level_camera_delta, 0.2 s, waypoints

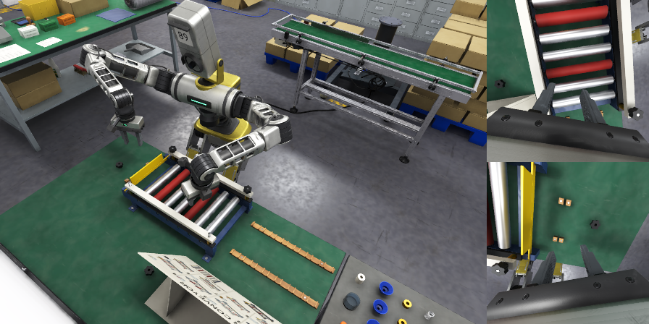R -410 838 924, 0 100 0, -99 0 14, 48. L -113 815 627, -15 96 22, 82 0 57, 48. Base. Camera 997, 3 71 70, 100 -5 0

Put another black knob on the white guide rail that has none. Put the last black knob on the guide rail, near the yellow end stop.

R456517499500446500500 L452501474506445507500 B499500500
